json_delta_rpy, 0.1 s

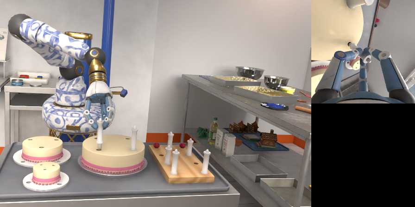R 570 173 165, 55 17 -81, 82 -26 51, 12, tips 0 -11 146, 9 4 146, -19 11 147. Base. Camera 1620 207 480, -97 13 -21, 11 99 9

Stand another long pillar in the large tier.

{"arm": {"position": {"x": 0.6, "y": 0.7, "z": -1.9}, "grip": 0.00}}
